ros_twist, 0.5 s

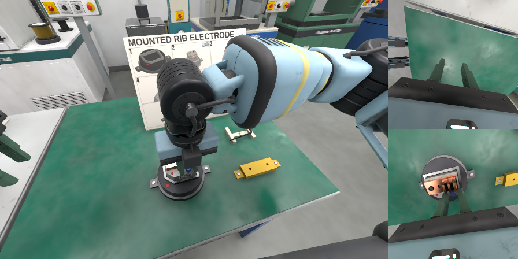R 393 -24 76, 0 0 -100, 13 -99 0, 23. L 400 298 151, 0 -1 -100, 99 14 0, 40. Base. Head -8 46. Camera 215 -12 395, 69 -10 -72, -15 -99 0

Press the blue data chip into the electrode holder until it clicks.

right_twist: {linear: {x: -0.001, y: -0.012, z: 0.092}, angular: {x: 0.00, y: 0.00, z: 0.00}}
right_gripper: {position: 0.023}
left_twist: {linear: {x: 0.000, y: 0.000, z: 0.000}, angular: {x: 0.00, y: 0.00, z: 0.00}}
left_gripper: {position: 0.040}
cmd_vel: {linear: {x: 0.000, y: 0.000}, angular: {z: 0.000}}
head: {pan: 0.00, tilt: 0.00}
